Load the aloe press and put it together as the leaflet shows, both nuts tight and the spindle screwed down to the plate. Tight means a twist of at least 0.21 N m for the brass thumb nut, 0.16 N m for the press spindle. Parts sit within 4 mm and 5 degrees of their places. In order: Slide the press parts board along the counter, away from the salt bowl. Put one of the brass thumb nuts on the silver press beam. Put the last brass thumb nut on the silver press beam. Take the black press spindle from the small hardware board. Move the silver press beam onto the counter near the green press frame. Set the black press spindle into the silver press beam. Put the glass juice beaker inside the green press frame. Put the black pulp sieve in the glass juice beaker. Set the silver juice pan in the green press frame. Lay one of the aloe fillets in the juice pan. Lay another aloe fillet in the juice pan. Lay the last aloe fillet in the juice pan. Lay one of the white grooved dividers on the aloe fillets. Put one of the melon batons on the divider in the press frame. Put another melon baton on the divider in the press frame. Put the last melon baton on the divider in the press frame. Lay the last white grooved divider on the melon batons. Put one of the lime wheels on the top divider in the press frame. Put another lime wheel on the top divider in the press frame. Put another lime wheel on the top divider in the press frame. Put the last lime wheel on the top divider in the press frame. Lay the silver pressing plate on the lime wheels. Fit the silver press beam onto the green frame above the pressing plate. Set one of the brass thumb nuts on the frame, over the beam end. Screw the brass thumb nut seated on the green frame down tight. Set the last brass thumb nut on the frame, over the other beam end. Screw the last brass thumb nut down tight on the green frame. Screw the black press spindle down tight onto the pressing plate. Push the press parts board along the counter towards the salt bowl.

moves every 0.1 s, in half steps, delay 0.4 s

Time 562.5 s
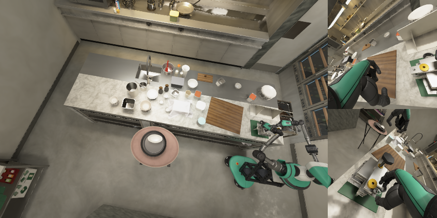C568 R904922368498600499401498517034t515522624i524571625m506571625r490540566l478539559e959896293 L830897357500600500522500402027t516482606i517424607m506457574r490460566l479461559e779877274

R520500451t509507500
R531498478t504505500
R536500515t501501500
R534500544t499500500
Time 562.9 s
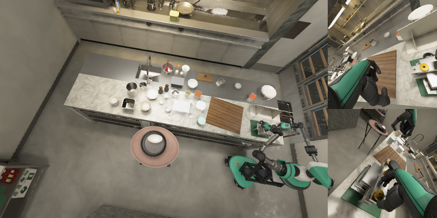C568 R900921359499600500401499517041t510516624i524572625m506572625r490540566l478539559e964903292 L830897357500600500522500402027t516482606i517424607m506457574r490460566l479461559e779877274

R523500564
R511502571m499493499
R496502559m500493498
R478500535i498493499m500498499
